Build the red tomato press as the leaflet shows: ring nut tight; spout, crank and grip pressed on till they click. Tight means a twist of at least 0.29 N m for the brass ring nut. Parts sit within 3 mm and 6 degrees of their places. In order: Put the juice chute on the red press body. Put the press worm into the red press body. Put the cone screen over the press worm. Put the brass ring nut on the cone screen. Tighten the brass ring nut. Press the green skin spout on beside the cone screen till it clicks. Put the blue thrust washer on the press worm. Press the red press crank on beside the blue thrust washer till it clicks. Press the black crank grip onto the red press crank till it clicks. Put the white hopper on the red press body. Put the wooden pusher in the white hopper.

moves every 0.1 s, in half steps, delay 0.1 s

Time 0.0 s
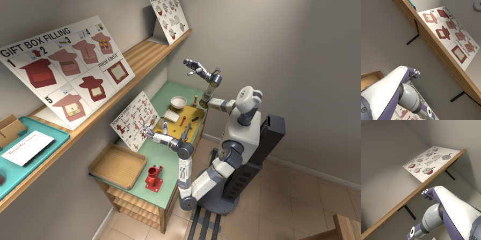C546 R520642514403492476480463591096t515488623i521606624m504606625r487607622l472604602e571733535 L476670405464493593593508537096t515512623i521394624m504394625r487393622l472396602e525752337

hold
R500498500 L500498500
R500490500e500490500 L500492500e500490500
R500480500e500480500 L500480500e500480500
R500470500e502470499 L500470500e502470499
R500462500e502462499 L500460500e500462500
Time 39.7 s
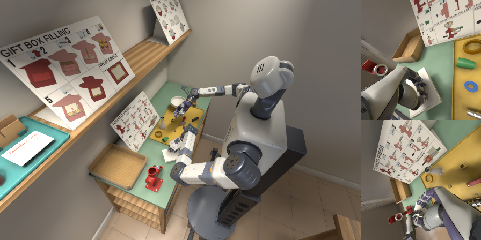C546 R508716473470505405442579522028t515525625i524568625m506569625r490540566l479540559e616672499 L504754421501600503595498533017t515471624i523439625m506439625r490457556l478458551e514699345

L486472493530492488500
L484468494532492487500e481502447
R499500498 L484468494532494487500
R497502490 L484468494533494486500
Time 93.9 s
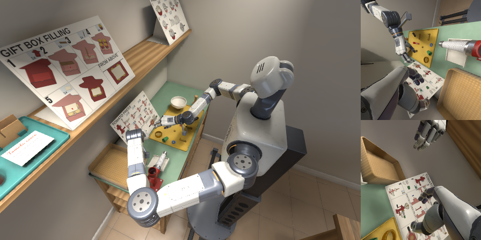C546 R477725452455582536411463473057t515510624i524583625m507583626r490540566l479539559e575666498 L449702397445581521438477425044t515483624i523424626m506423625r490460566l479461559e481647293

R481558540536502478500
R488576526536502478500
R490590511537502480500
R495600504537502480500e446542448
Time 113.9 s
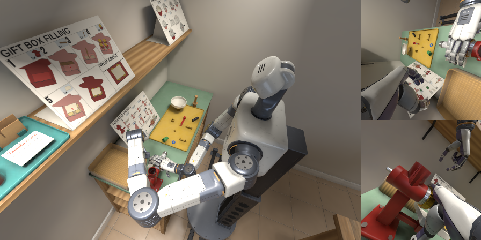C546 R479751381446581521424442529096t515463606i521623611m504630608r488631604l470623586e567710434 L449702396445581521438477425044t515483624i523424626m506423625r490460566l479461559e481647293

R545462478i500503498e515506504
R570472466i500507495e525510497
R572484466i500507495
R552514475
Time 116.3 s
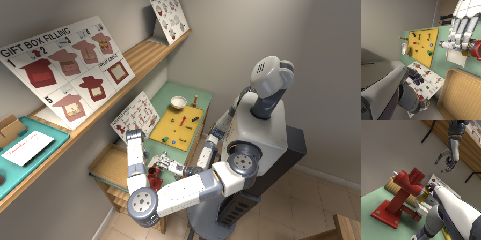C546 R492749374445581521425441530096t515463606i520637601m504630608r488631604l470623585e573712431 L449702397445581521438477425044t515483624i523424626m506423625r490460566l479461559e481647293

R465522519i501490508
R452524525i501488509
R448520525i500487510
R450514526i500487510
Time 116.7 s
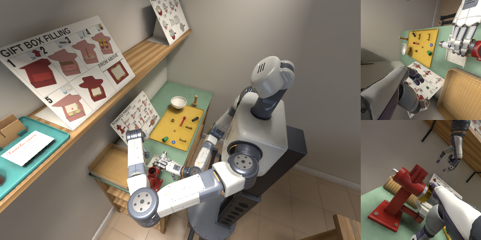C546 R486751377445581521425441530096t515463606i522634603m504630608r488631604l470623585e570711432 L449702397445581521438477425044t515483624i523424626m506423625r490460566l479461559e481647293

R454508524e473488508
R466494521i499492506e477490511
R477476513e485492514
R512466497i499498502e504502509
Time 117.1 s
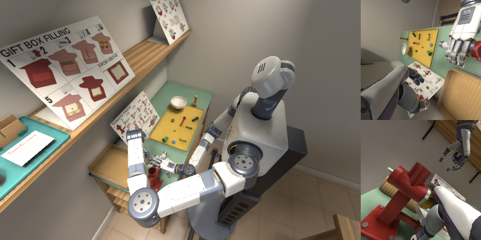C546 R479751381446581521424442530096t515463606i522624611m504630608r488631604l470624585e567710434 L449702396445581521438477425044t515483624i523424626m506423625r490460566l479461559e481647293

R543462479i500503498e517508503
R570474466i500506496e529512495
R572482466i500506495
R547492478i500504497
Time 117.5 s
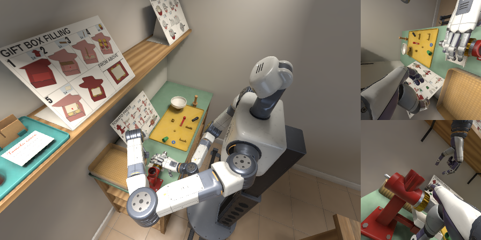C546 R487745377446582521424443530096t515463606i521626609m504630608r488631604l470624585e571712433 L449702397445581521438477425044t515483624i523424626m506423625r490460566l479461559e481647293

R518498491i500502498
hold
hold
hold
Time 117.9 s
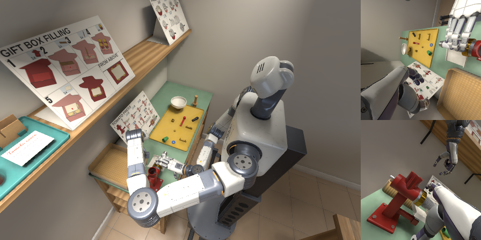C546 R491744375446582521424442530096t515463606i521629607m504630608r488631604l470624585e572712433 L448703397445581521438477425044t515483624i523424626m506423625r490460566l479461559e481647293

R505522497
R509542496
R507542497
R498524501i500498502
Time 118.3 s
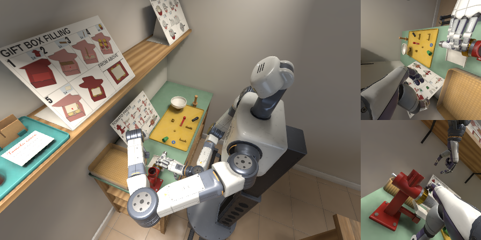C546 R492748374446581521424442530096t515463606i521634603m504630608r488631604l470624585e573713431 L449702397445581521438477425044t515483624i523424626m506423625r490460566l479461559e481647293

R482520509i500493506
R464522517i501491508
R454522524i501488509e475490508
R450520526i500487510
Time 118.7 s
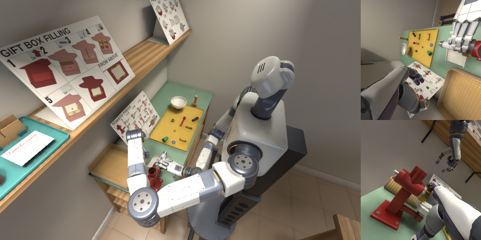C546 R488751376445581521425441530096t515463606i522637601m504630608r488631604l470624585e571712432 L449702397445581521438477425044t515483624i523424626m506423625r490460566l479461559e481647293

R450514526i499487510
R454510524i499489508
R466494521
R482478513
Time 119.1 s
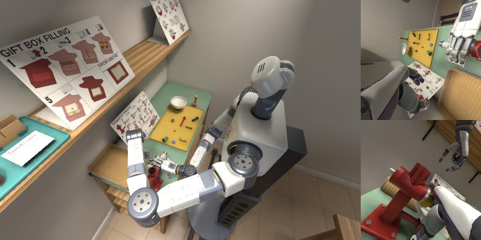C546 R479751380445581521425441529096t515463606i522626609m504630608r488631604l470624585e567710433 L449702396445581521438477425044t515483624i523424626m506423625r490460566l479461559e481647293

R513466498i499498502
R543462479i500503498e512506503
R570472466i500507496e522510496
R572484466i500507495
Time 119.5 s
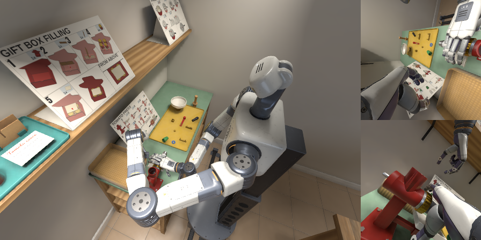C546 R483746378446582521424443530096t515463606i521624611m504630608r488631604l470624585e569711434 L448703397445581521438477425044t515483624i523424626m506423625r490460566l479461559e481647293

R554514474
R527540487
R506540495
R497524499
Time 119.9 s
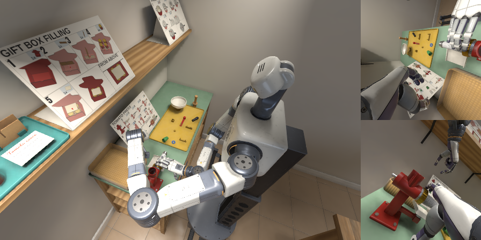C546 R492748374446581521424442530096t515463606i521634603m504630608r488631604l470624585e573713431 L449702397445581521438477425044t515483624i523424626m506423625r490460566l479461559e481647293

R480518509i501493506
R464522517i501490507
R452524525i501489509m501500500
R448520525i500487509e472490507
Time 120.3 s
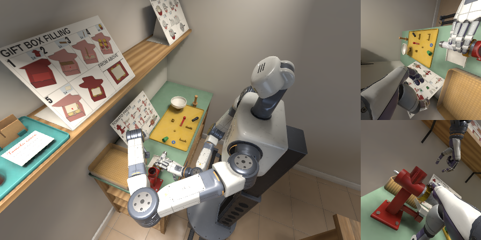C546 R488751376445581521425441530096t515463606i521636602m504630608r488631604l470624584e571712431 L449702397445581521438477425044t515483624i523424626m506423625r490460566l479461559e481647293

R450514526i500487509e470488508
R454510524i499489508
R466492521i499492506
R479476512
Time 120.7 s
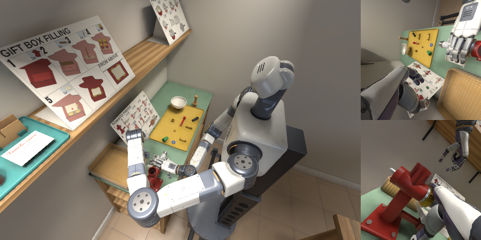C546 R479751379445581521425441529096t515463606i522626609m504631608r488631604l470624584e567710433 L449702396445581521438477425044t515483624i523424626m506423625r490460566l479461559e481647293

R512466497i499498502
R543462479i500504497
R570472466i500507495e527512496
R572484466e526512490
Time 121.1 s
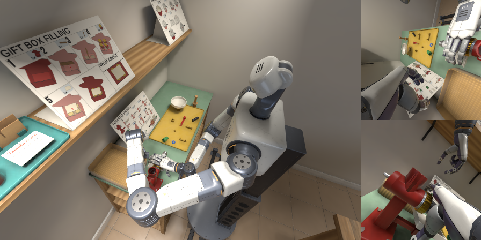C546 R483745378446582521424443530096t515463606i521624611m504631608r488631604l470624584e569711433 L448703397445581521438477425044t515483624i523424626m506423625r490460566l479461559e481647293

R552514475e521510488
R527540487i500502499
R507540497
R496524502
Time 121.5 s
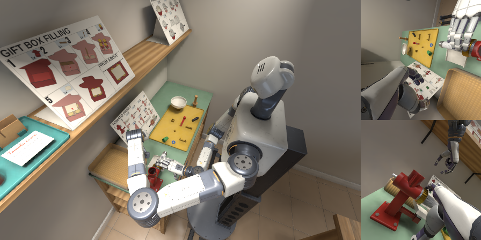C546 R492748374446581521424442530096t515463606i521634604m504631608r488631604l470624584e573712431 L449702397445581521438477425044t515483624i523424626m506423625r490460566l479461559e481647293

R480520509i500493505
R464522517i500491507m500499500
R451524523i500489509
R448520525i500487510
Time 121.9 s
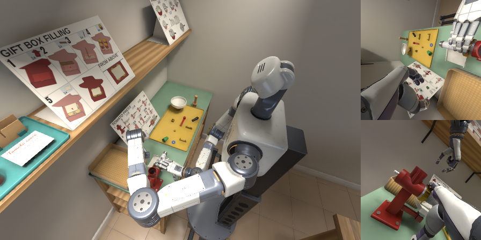C546 R488751375445581521425441530096t515463606i521637601m504630608r488631604l470624584e571712431 L449702397445581521438477425044t515483624i523424626m506423625r490460566l479461559e481647293

R449514524i500487509
R454510524i500489508e473488508
R466492521i499492506
R480476514
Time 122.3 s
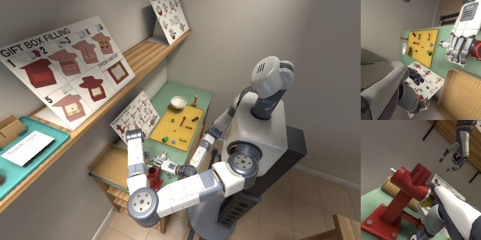C546 R479751379445581521425441529096t515463606i522626609m504630608r488631604l470624584e566710433 L449702396445581521438477425044t515483624i523424626m506423625r490460566l479461559e481647293

R512466497i499497502
R544464477i500504497
R570472466i500507495
R572480466e527510492
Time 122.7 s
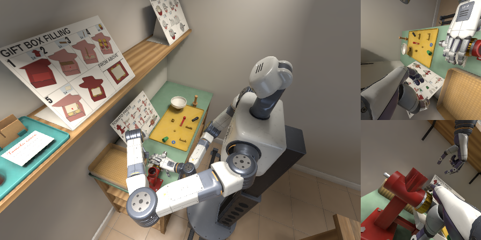C546 R483746378446582521424443530096t515463606i521624611m504630608r488631604l470624584e569711433 L448703397445581521438477425044t515483624i523424626m506423625r490460566l479461559e481647293

R547490478
R518498491i500502499
hold
hold
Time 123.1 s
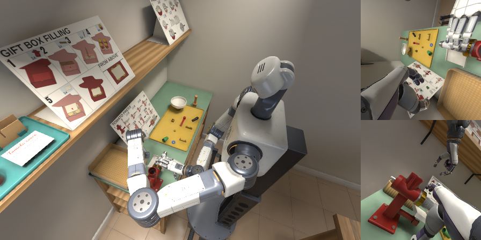C546 R491744374446582521424442530096t515463606i521630607m504630608r488631604l470624584e571712432 L449702397445581521438477425044t515483624i523424626m506423625r490460566l479461559e481647293

hold
R505522497
R508544494
R507542497
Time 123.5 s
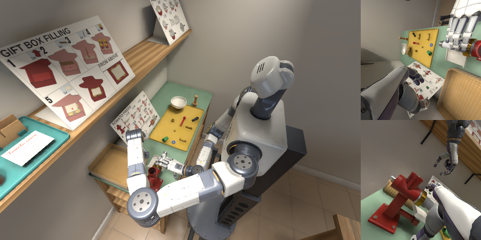C546 R492746374446582521424442530096t515463606i521630607m504630608r488631604l470624584e572712431 L449702397445581521438477425044t515483624i523424626m506423625r490460566l479461559e481647293

R498524501
R482518509i501493505
R464522517i501490507m500500501
R453522522i500488509
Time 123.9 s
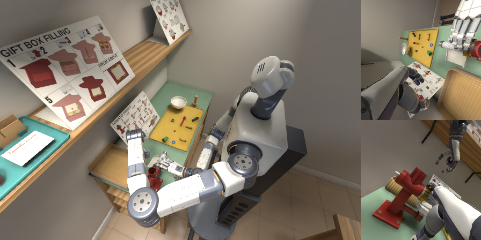C546 R490750374445581521425441530096t515463606i521637601m504631607r488631604l470624584e572712431 L449702397445581521438477425044t515483624i523424626m506423625r490460566l479461559e481647293

R449520524i500487509e472490507
R452516525i499488509
R454510524i499490508
R466492521
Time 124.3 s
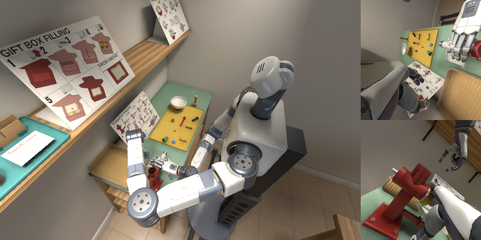C546 R481752378445581521425441529096t515463606i522628607m504630608r488631604l470624584e567710432 L449702397445581521438477425044t515483624i523424626m506423625r490460566l479461559e481647293

R482476513
R513466496i499497502
R545464478i500503497e514506502
R570472466i500506495e524510495
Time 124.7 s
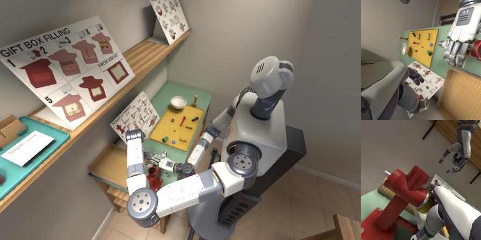C546 R480747379446582521424443530096t515463606i521622612m504630608r488631604l470624584e567710433 L448703397445581521438477425044t515483624i523424626m506423625r490460566l479461559e481647293

R572484466i500507495e529512491
R552514475e526510485
R527540487i500502499e517508485
R507540497
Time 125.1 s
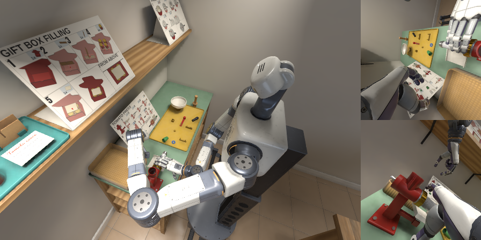C546 R492746374446582521424442530096t515463606i521630607m504630608r488631604l470624584e572712431 L449702397445581521438477425044t515483624i523424626m506423625r490460566l479461559e481647293

R497524499
R482518509i501493506
R464522517i501491507
R451524523i501489509
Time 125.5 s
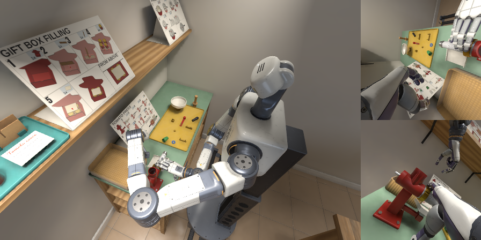C546 R490750374445581521425441530096t515463606i521637601m504631608r488631604l470624584e571712431 L449702397445581521438477425044t515483624i523424626m506423625r490460566l479461559e481647293

R448520525i500487510
R450516526i500487509
R454510524i500488508e473488508
R464494522
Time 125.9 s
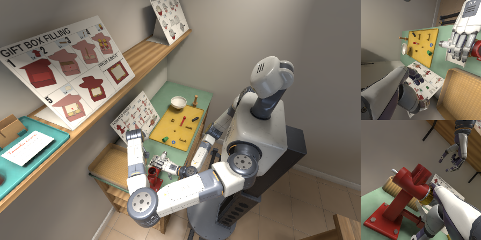C546 R481751378445581521425441530096t515463606i522629607m504630608r488631604l470624584e567710432 L449702397445581521438477425044t515483624i523424626m506423625r490460566l479461559e481647293

R480476514i499494504
R512466497i499498502
R545462478i499504498
R570472466i500507496
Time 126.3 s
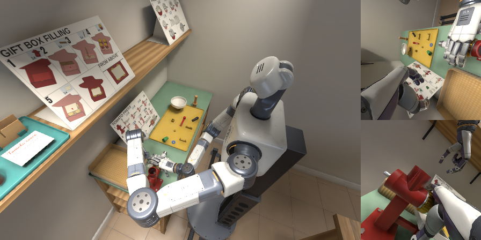C546 R480747379446582521424443530096t515463606i521622612m504630608r488631604l470624584e567710433 L448703397445581521438477425044t515483624i523424626m506423625r490460566l479461559e481647293

R572484466i500507495e528512489
R551514473e521508488
R526540485e512506488
R507540497
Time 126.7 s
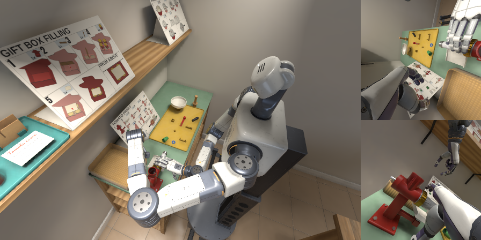C546 R491746373446582521424442530096t515463606i521630607m504630608r488631604l470624584e572712431 L449702397445581521438477425044t515483624i523424626m506423625r490460566l479461559e481647293

R498524501
R482518509i500493506
R464522517i500491508
R452524525i500489509m501499500
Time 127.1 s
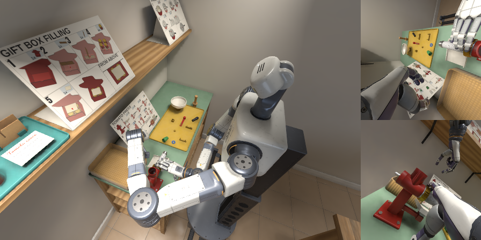C546 R490750374445581521425441530096t515463606i521637601m504631608r488631604l470624584e571712431 L449702397445581521438477425044t515483624i523424626m506423625r490460566l479461559e481647293

R449520527i500487509
R449516527i500487509
R452510525i500489508
R463492520i500492506e477488511
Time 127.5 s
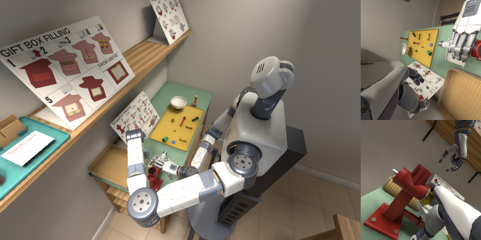C546 R481751378445581521425441529096t515463606i521628607m504630608r488631604l470624584e567710431 L449702397445581521438477425044t515483624i523424626m506423625r490460566l479461559e481647293

R477476513
R509466496i500498501
R545464478i500504497
R572472466i500507496
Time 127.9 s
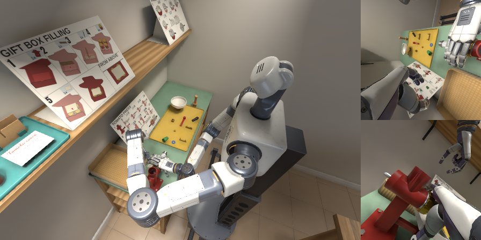C546 R479747379446582521424443530096t515463606i521622612m504630608r488631604l470624584e567710433 L448703397445581521438478425044t515483624i523424626m506423625r490460566l479461559e481647293

R572480466i500506496e527512492
R547492478
R518498491i500502499
hold
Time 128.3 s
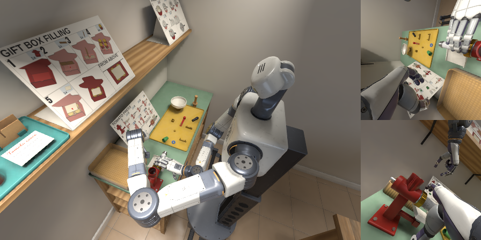C546 R491744373446582521424442530096t515463606i521629607m504630608r488631604l470624584e571712432 L449702397445581521438477425044t515483624i523424626m506423625r490460566l479461559e481647293

hold
hold
R505470496505500511500
R505440493509500524500
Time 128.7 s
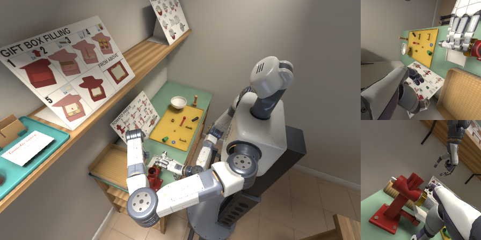C546 R491744373446582521424442530096t515463606i521630607m504630608r488631604l470624584e571712432 L449702397445581521438477425044t515483624i523424626m506423625r490460566l479461559e481647293

R508420489513500532500
R509426491512500530500e487494500
R506452495508500521500e487494500
hold
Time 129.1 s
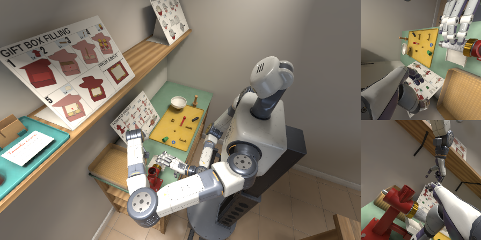C546 R492729372432568527436427525096t515463606i521630607m504630608r488631604l470624584e569711432 L449702397445581521438477425044t515483624i523424626m506423625r490460566l479461559e481647293

R500498500
R500500500
hold
Rt500501501i500499501
Rt500505505i501493506m500497503r500491505l500500501
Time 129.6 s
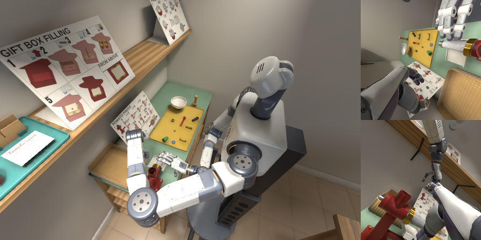C546 R492728372430566527438425524096t515463606i521630607m504630608r488631604l470624584e569711432 L449702397445581521438477425044t515483624i523424626m506423625r490460566l479461559e481647293

Rt500513512i502488511m501489510r499458511l501480516
Rt499520514i502481514m501484513r501419489l505442519
Rt502519512i502482512m502482513r502422465l509420491
Rt503513507i501486507m501485509r501452456l508436461
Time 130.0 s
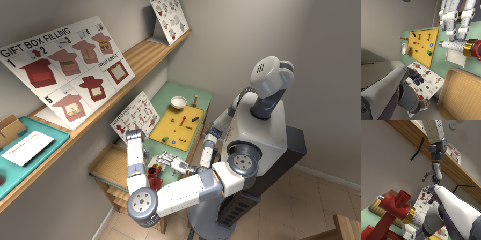C546 R492728372430567527438425524096t515481620i524613621m506615621r489554598l474568603e569711432 L449702397445581521438477425044t515483624i523424626m506423625r490460566l479461559e481647293

Rt501506503r501486469l504470458
Rt499502501r501498489l501495480
hold
R496504502t499512501i500488501m500488500r500500497l501501497
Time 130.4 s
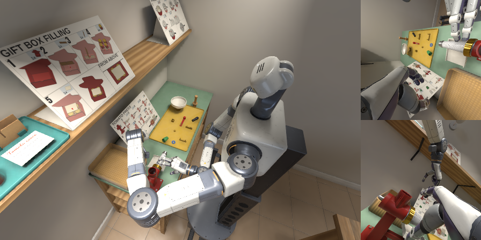C546 R492728372430567527438425524096t516488623i524606624m506606626r490540569l478538563e569711432 L449702397445581521438477425044t515483624i523424626m506423625r490460566l479461559e481647293

R489510505
R481516507t500508501i500488501m500489500
R477520509t500506500i500496500l500500499
R476522509i500499500m500499500
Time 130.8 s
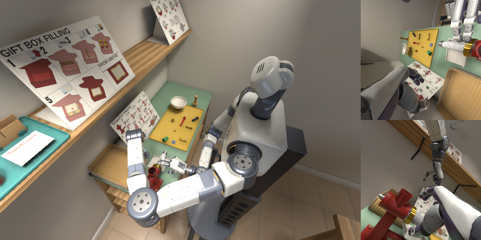C546 R489730373430566527438425524079t515499624i524592626m506594626r490540566l479539560e568711432 L449702397445581521438477425044t515483624i523424626m506423625r490460566l479461559e481647293

R475526512t500513501i499496500m500496500r500500498l500500498
R474526510t500505501i500499500m500497500r501500500l500500499
R476524509t500499500m500498500r500500501l501500500
R476524509499500498500r500500501
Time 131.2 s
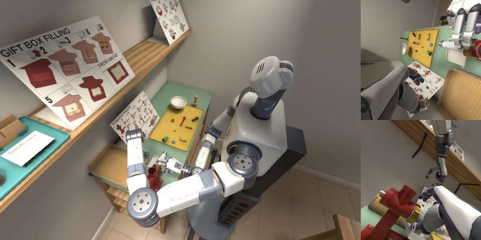C546 R484735375430566527438425524069t515506625i524590626m506591626r490540566l479539559e567710432 L449702397445581521438477425044t515483624i523424626m506423625r490460566l479461559e481647293

R475524512l500500501
R478522510
R484516508
R490510503
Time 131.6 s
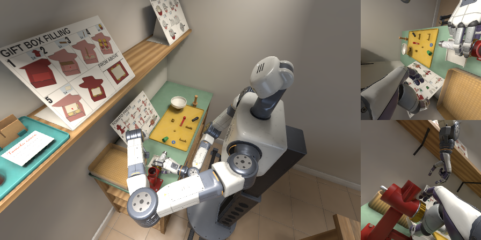C546 R480740377431567527437426524073t515502624i524591626m506591626r490540566l478539560e566710431 L449702397445581521438477425044t515483624i523424626m506423625r490460566l479461559e481647293

hold
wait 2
Rt500505500i500497500m500495500
hold
Ri500496500
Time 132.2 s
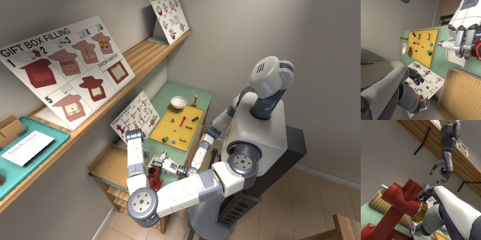C546 R480740377431567527438426524070t515504624i524589626m506589626r490540566l478539560e565710431 L449702397445581521438477425044t515483624i523424626m506423625r490460566l479461559e481647293

Rt500504500i500496500m500495500
Rt500504500i500496500m500495500
Rt500504500i500496500m500495500
Rt500504500i500496500m500500499
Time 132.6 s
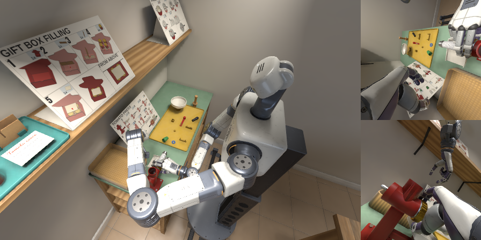C546 R479740377431567527438426524059t515510624i524584626m506584626r490540566l478539560e565709431 L449702397445581521438477425044t515483624i523424626m506423625r490460566l479461559e481647293

Rt500504500i500501500
Rt500504500
Rt500514499i499493500m500491499r500500499l501500499
Rt502530494i499483498m500482497r500500497l501500497
Rt503542487i498476496m500476494
Rr500500497
Rt504543486i498476496m499476494r500500497l501500497
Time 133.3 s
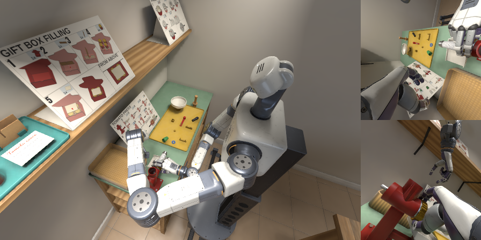C546 R479740377431567527437426524053t515514624i524583625m507583625r490540563l479539557e565710431 L449703397445581521438477425044t515483624i523424626m506423625r490460566l479461559e481647293

hold
Rr500500497
Rr500500497l500500498
R500498500
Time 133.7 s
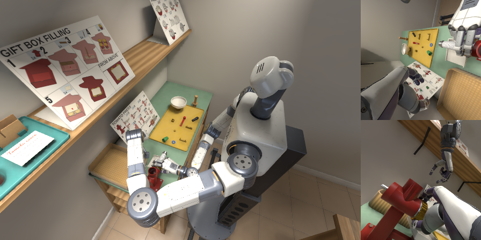C546 R479740377431567527437426524053t516514625i524583625m505583625r490540560l479539554e565710431 L449703397445581521438477425044t515483624i523424626m506423625r490460566l479461559e481647293

R500498500496500491500r500501497l500500498
R498496501493500481500e494496510
R496496502491500476500
R496496502490500474500i498477496r499501499l500501499
